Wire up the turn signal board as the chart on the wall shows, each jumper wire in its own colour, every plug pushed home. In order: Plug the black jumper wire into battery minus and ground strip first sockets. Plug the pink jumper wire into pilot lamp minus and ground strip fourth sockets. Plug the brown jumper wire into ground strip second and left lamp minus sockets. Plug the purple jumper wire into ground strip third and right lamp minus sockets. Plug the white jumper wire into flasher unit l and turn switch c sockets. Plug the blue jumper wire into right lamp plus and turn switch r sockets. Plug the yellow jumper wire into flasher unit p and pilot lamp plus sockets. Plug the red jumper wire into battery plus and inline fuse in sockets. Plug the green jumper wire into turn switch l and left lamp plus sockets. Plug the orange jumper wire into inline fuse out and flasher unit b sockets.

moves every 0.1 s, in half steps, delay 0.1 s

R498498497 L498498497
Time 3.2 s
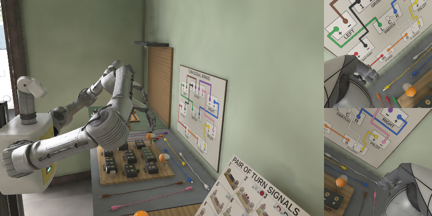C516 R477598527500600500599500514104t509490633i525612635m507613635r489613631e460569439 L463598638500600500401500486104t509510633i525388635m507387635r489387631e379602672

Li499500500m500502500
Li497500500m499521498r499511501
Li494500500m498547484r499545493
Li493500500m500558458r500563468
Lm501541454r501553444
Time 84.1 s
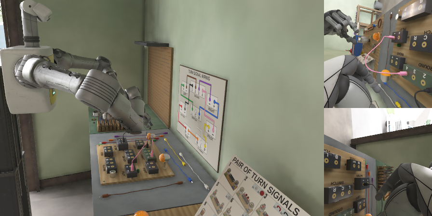C516 R470613554537574556418497558021t514525635i517577636m507547580r489543571e454539439 L487624604566574490512503599021t514475634i517423635m507453580r489457571e401550691

hold
hold
hold
hold
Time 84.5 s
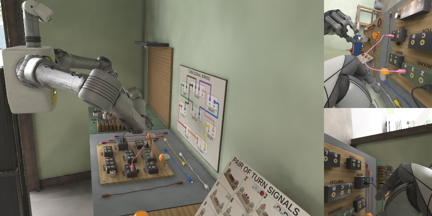C516 R470613556537574556418497558021t514525635i517577636m507547580r489543571e454539439 L488625606566574490512504599021t514475634i517423635m507453580r489457571e401550691

hold
R496500495497502502500 L501498494500502500500
R495504489494504505500 L503496490500504500500
R493508478487506509500 L507492482500508500500
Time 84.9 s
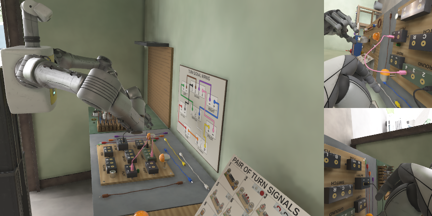C516 R470614554537576554419497559021t514525635i517577636m507547580r489543571e454538439 L488624605566574489513503599021t514475634i517423635m507453580r489457571e403549690

R491510467482508513500 L508488474502512499500
R488516457477512517500 L513484463500516497500
R485520449475514521500 L515484457500518497500
R484522447472514523500 L517482453502518499500
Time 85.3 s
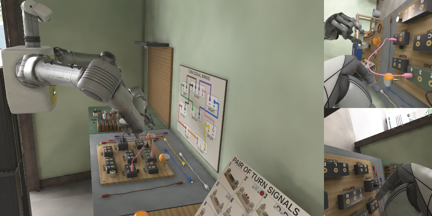C516 R468618545531586540424497565021t514525635i517577636m507547580r489543571e455530439 L491622597566573482523503597021t514475634i517423635m507453580r489457571e413538683

R485522446471514524500 L518482454502518499500
R484524445472514526500 L518482454502518499500
R484524445473514527500 L518480454500520497500
R484524445475516526500 L517480453500520497500
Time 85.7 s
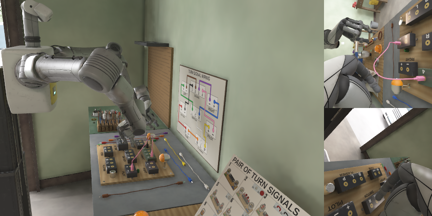C516 R464624533517597519432497573021t514525635i517577636m507547580r489543571e455524441 L496618587564573474536502593021t514475634i517423635m507453580r489457571e425524669

R487526445475516526500 L518482454502520499500
R484526445476514528500 L518482454500520500500e543464416
R487526445476514528500 L518482454499518498500e538474420
R487530448477514529500e510516510 L517482455500518497500e531484430
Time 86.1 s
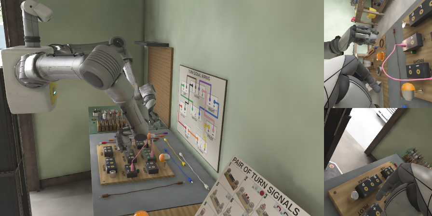C516 R461629520498600502441498581021t514525635i517577636m507547580r489543571e456522442 L500615577560572465549501587021t514475634i517423635m507453580r489457571e433516653

R487534452477514529500t500503500i499497500e512528509 L516484461500516497500e524498445
R488540457478516531500t501506500i499494500e514538512 L514484465499514498500e518508460
R492546462478516531500i500494500e514550512 L512488469499514498500e515518469
R494554468481516531500t500503499i500496499 L510488473499512498500e514518472
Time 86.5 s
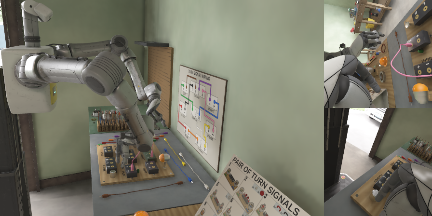C516 R458638510475596488451498587014t515530635i516573636m507547580r489543571e458529444 L504612569557571459559501581021t514475634i517423635m507453580r489457571e437516644

R494558472482514530500t501509498i501490498m500500498r500500499 L508490477500510500500e513516473
R494560475482514530500t500501500i500497500m499500500r500500501 L506490478500510500500e509516478
R494558475484514529500t500507498i501492498m500500499r500500499 L506490481499510498500
R495552479486512525500t499497501i499503501m500500501r500500501e508568524 L505492484499508498500
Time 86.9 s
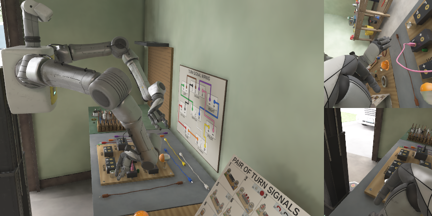C516 R457650503452586481461499592006t516535634i517566635m507547579r489543571e461542449 L506610564553571454565500576021t514475634i517423635m507453580r489457571e439518641

R494542482488510521500e501566514 L505492486500506497500e508516484
R495530486492508516500 L503494490499504498500e505522494
R496520491495506511500i500501500 L499496496e505520496
L497496500500502500500e502512496
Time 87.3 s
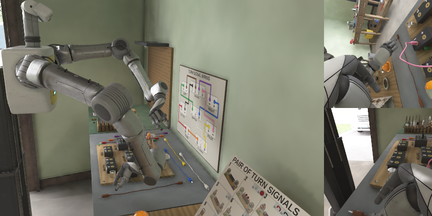C516 R456657500440578480467499594010t516532634i516569636m507547580r489543572e461552451 L507609561552571453567500574021t514475634i517423635m507453580r489457571e439520639

Le504512495
hold
hold
hold
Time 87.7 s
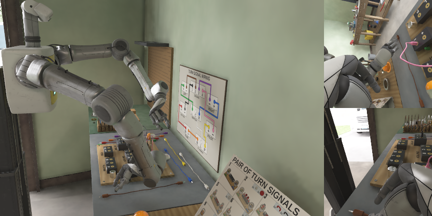C516 R456657500440578479467500594010t515532634i517568635m507547580r489543572e461552451 L507609561552571453567500574021t514475634i517423635m507453580r489457571e439520640

R498498501
hold
R501498502 L498498504
hold
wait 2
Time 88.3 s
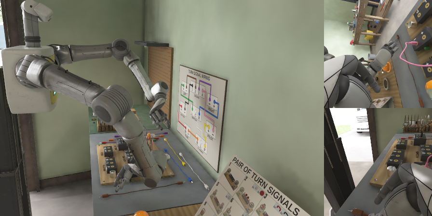C516 R456657500440578479467500594010t515532634i517568635m507547580r489543572e461552451 L507609561552571453567500574021t514475634i517423635m507453580r489457571e439520640

R486502498
R476508495
R464516492
R457522489497502500500
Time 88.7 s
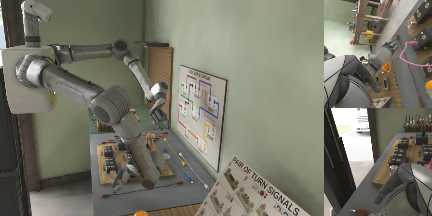C516 R452659499440578479467500594010t515532634i517568635m507547580r489543572e460553450 L507609561552571453567500574021t514475634i517423635m507453580r489457571e439520640

R460526490
R471524494t500503500i500499500
R482518499t501506500i500495500
R492510499
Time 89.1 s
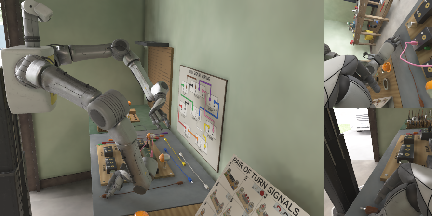C516 R446665497440577479468501595006t516535635i517567636m507547580r489543572e458556448 L507609561552571453567500574021t514475634i517423635m507453580r489457571e439520640

R496504501t501505500i501495500
Rt501505500i501495500
R496502501t501505500i501495500
Rt500505498i500496498
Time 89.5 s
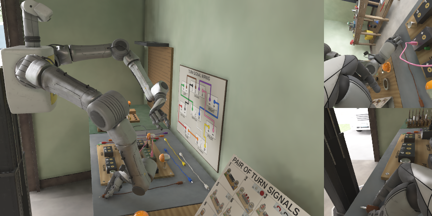C516 R446665497440577479468501595001t516537635i517563636m507547580r489543572e458556449 L507609561552571453567500574021t514475634i517423635m507453580r489457571e439520639

R496500501t501513495i501489495m500500497r500501497
R498494501t502520492i503482492r500500497
R501482502t502521492i503482492m500500496r500500497
R504466502t501513496i502487496m500500497r500500497
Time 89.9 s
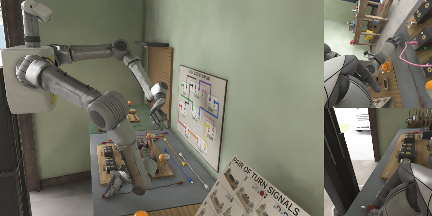C516 R446664497440577479468501595000t517539634i517562635m507547577r489543569e458555448 L507609561552571453567500574021t514475634i517423635m507453580r489457571e439520639

R508454504502500499500t500508498i501492498m500500497r500500497
R519440506503498498500t500508498m500500497r500500497 L496498501
R530430510502498496500t500508497m500500497r500501497 Lt500498500
R543424515502496493500t501510497i502491497m500500497r500501497 L497498500t501495500i500503500
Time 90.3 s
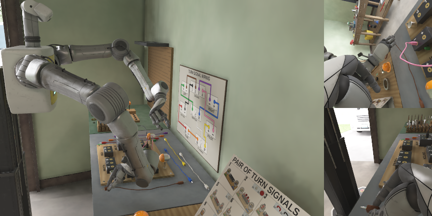C516 R451652498442579480467500594000t517538634i517562636m507547573r489544565e459547446 L507609561552571453567500574021t514475634i517423635m507453580r489457571e439520639

R554424520505494489500t500509497i501492497m500500497r500501497
R564422523508494487500t501510497i502491497m500500497r500501497 L497498500i500504500
R572424524507492485500t500509497i501492497m500500497 L497498500t499500500i499500500
R576424526507492482500t500509497m500501497r500501499 L498498497t500495499i500505499m500500499
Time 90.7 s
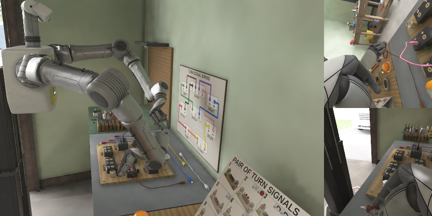C516 R465637502451585481463499593000t517538634i518562635m507547570r489545561e460536446 L507609561552571453567500574015t515471634i517426635m507453580r489457571e439520639

R577424528507492482500t501509497r500501499e515456524 Lt500499500i499500500m499500500
R576424526507492482500t500509497 L497498500t500498500i500501500
R577426528507490482500t500508497 L497498500t500492498i501508498m500500498r500499498
R576426526507490482500t501509498i502491497 Lt500502500i500501500m500499500r500500501
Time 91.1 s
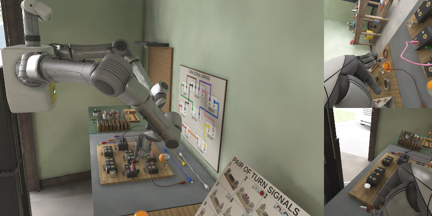C516 R482622508463591483457500590001t517538634i517562635m507549568r489546560e462527450 L507609560552571453567500574009t516467634i517429635m506453580r489457570e440521639

R576424526508490484500t500508498i501492497 L497496500t500496499i501504499m500499500r500499500
R576426526510492483500t500509498 L497496500t499506501i499496501m500500502r500500501
R577426528510492483500t501510497i501491497 L499498498i499498501m500500501
R576426526510492483500t501510497 L499498498
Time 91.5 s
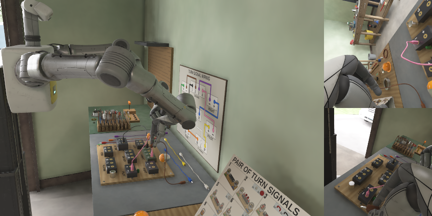C516 R499607513475596487451499587001t517538634i517562635m507548568r489546560e464522455 L508609560552571453567500574012t515469634i517429635m507453580r489456571e440520638

R575424527510490483500t500509497i501492497 L497498500
R567422528510490483500t501510497i502490497 L496498498
R556418529508492484500t501512496i502487496
R537414530508494484500t501514495i502486495
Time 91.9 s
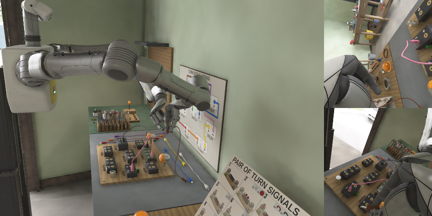C516 R515591518487599493445499584000t517539634i517562635m507548568r489546560e467518462 L508609559552571453567500574014t515471634i516428635m507453580r489456571e440521638

R518408531508492484500t500508497i501492497e499458523 L497496500
R498400531508492484500t500508498e494452512 L496496498
R485396533508494487500t500508498e490456503 L496498498
R478402534509494488500t500509498e487456499
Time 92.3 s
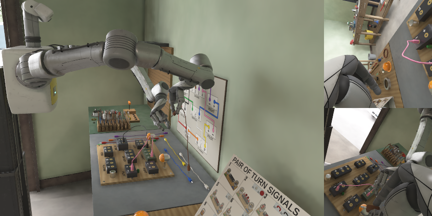C516 R517571525498600499441500581001t516538634i517562635m507548568r489546560e465508462 L508609559552571453567500574014t515471634i516428635m507453580r489456571e440521637

R475412533509494488500t500509497e490464500 L497498500
R475426533509494488500t500509497e490470500 L497498500
R473438535509492488500t500509497 L499498498
R473450535510492490500t500509498
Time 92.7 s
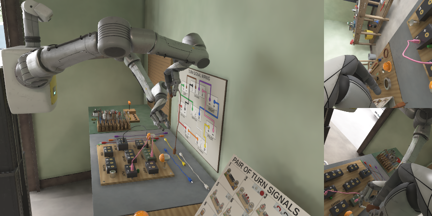C516 R513556532507600505437500578001t517538634i517562635m507548568r489546560e461500460 L508609558552571453567500574014t515471634i516428635m507453580r489456571e440521637

R475458533510494490500t500508498 L497498500
R479468528508496491500t500509497 L496498498
R482474523507496492500t500509497
R486482518505496496500t500509497
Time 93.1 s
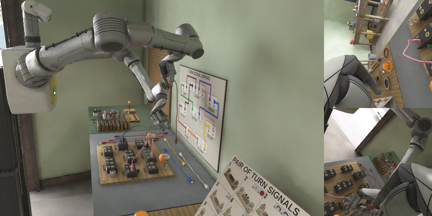C516 R509549538513599511434500575001t517539634i517562635m507548568r489546560e459497459 L508609558552571453567500574014t515471634i516428635m507453580r489456571e440521637

R489488513503498498500t500508497
R493492508t500508497
Rt500508498
Rt500509498
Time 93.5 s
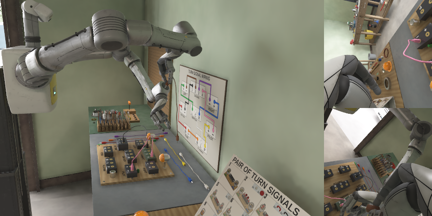C516 R508547540514598513434500575001t517538634i517562635m507548568r489546560e459496459 L508609558552571453567500574014t515471634i516428635m507453580r489456571e440521637

Rt500509498
Rt500509498
Rt500509497
R494498502t500509497
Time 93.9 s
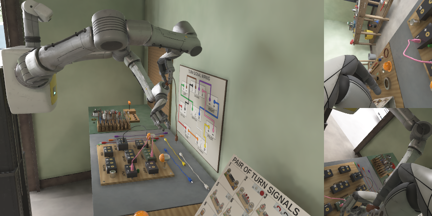C516 R508547540514598513434500575001t517538634i517562635m507548568r489546560e459496458 L508609557552571453567500574014t515471634i516428635m507453580r489456571e440521637

R492498503t500509497
Rt500509497
Rt500509497
Rt500508497
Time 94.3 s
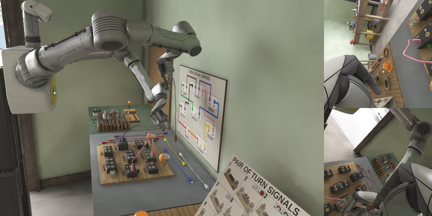C516 R508547540514598513434500575001t517539634i517562635m507548568r489546560e458496458 L508609558552571453567500574014t515471634i516428635m507453580r489456571e440521637

Rt500508498
Rt500509498
Rt500509498
Rt500509497
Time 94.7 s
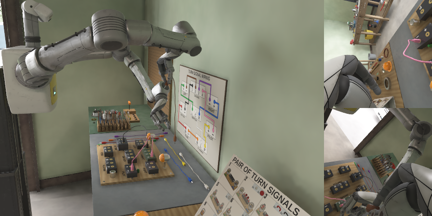C516 R508547540514598513434500575001t517538634i517562635m507548568r489546560e458496458 L508609558552571453567500574014t515471634i516428635m507453580r489456571e440521637

Rt500509497
Rt500509497
Rt500509497
Rt500509497
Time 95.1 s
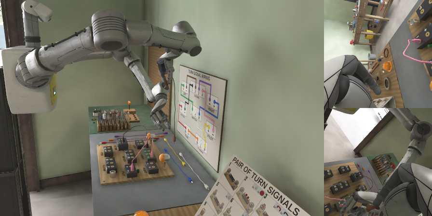C516 R508547540514598513434500575001t517539634i517562635m507548568r489546560e458496458 L508609558552571453567500574014t515471634i516428635m507453580r489456571e440521637

Rt500508497
Rt500508498
Rt500509498
Rt500509498
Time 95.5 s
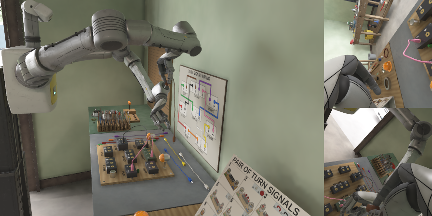C516 R508547540514598513434500575001t517538634i517562635m507548568r489546560e458496458 L508609558552571453567500574014t515471634i516428635m507453580r489456571e440521637

Rt500509497
Rt500509497
Rt500509497
Rt500509497
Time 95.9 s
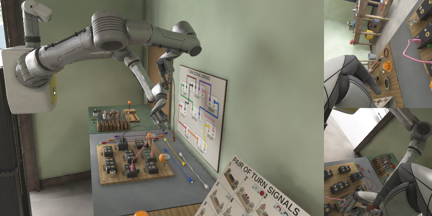C516 R508547540514598513434500575001t517538634i517562635m507548568r489546560e458496458 L508609558552571453567500574014t515471634i516428635m507453580r489456571e440521637

Rt500509497
Rt500509498
Rt500508498 L497500500
Rt500509498 L501504494499494498500
Rt500509497 L506510488499490498500
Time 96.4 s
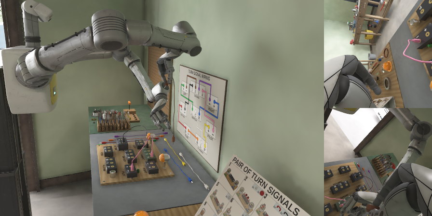C516 R508547540514598513434500575001t517538634i517562635m507548568r489546560e458496458 L509609557552571453567500574014t515471634i516428635m507453580r489456571e440522637

Rt500509497 L511518482499486498500
Rt500509497 L517524475499486498500
Rt500509497 L521528477500490500500
Rt499509497 L521524482e510534460
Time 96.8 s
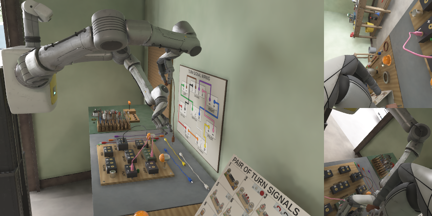C516 R508547540514598513434500575001t517538634i517562635m507548568r489546560e458496458 L512614553557570457560500580014t515471634i516428635m507453580r489456571e442528634

Rt499509497 L517520485499498498500e508528464
Rt499509497 L512518489t500498500i500502500e508528470
Rt499509498 L506512495t501496500i501505500e506524478
Rt499509498 L502504499t501496500e503520488
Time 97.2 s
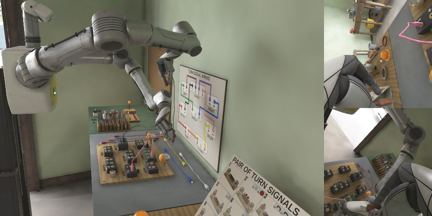C516 R508547540514598513434500575001t517538634i517562635m507548568r489546560e458496458 L516619550557570458559500581013t515470634i516429636m507453580r489456571e443532628

Rt499509497 L498500501t500496500i500505500
Rt499509497 Lt501497500i500505500
Rt499509497 L496498501t500497500i500505500
Rt499509497 Lt500497500i500506500
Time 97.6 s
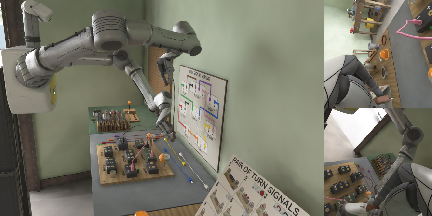C516 R508547540514598513434500575001t517538634i517562635m507548568r489546560e458496458 L517619550558570458559500581005t516465634i517435636m507453580r489456571e443533628

Rt499509497 Lt501497500i501506500
Rt499509497 Lt500501500i500502499
Rt499509497 Lt500493498i501508497m500500499r500500499
R495500504t499509498 L495498504t501484495i502515494m500500496r500500497
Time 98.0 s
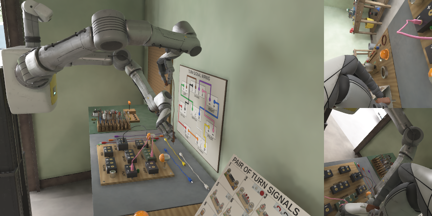C516 R508547540514598513434500575001t517538634i517562635m507548568r489546560e458496458 L517619550558570458559500581003t516465634i517439636m507453580r489456571e443533628

R494508509500500497500t499509498 L491498512500496500500t502479493i503518493
R492518516502500496500t499509497 L485498521500490500500t502481493m500500497r500500497
R486534525505500494500t499509497 L478496534500482500500t502481493i504519492m500500497r500500497
R482548536507500492500t499509497 L468496544501476502500t502481493m500500497r500500497
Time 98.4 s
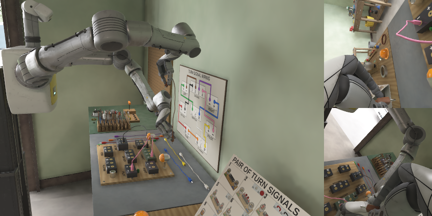C516 R507550542516598514434500575001t517538634i517562635m507548568r489546560e459498458 L515619552560570461555500584000t517462634i517440635m507453576r489456567e441532635

R476566545510500490500t500510497i502491497 L458496558501470502500t502482494m500500497r500500497
R475576553511502487500t500512496i502489496 L454496566501466502500t502483494i499520491m500500497r500499497
R474582556511502487500t500514495i502487495 L450498571498464501500t502483494m500500497r500499497
R473584557511502487500t500516495i502485495e521538515 L449498572498462501500
